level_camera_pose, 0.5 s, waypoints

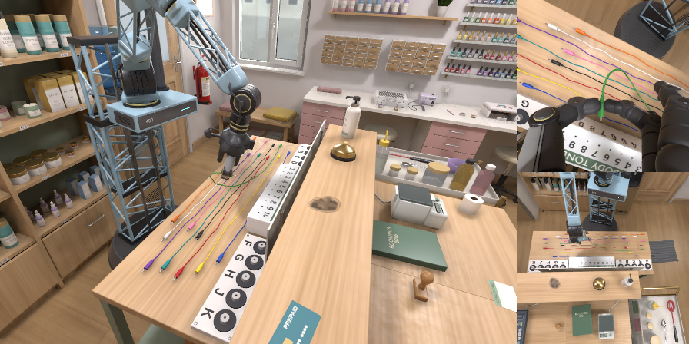R -94 520 828, -24 97 2, -1 -2 100, 4, tips 0 -16 158, 30 95 176, 0 11 160, -30 95 176. Camera 682, 2 52 85, 100 -4 0
R477630457476597502499498600004t500500500i500500500m500500500r500500500

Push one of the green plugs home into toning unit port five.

R482628467462588470445505583000t500508495i500501500m500487492r500501500
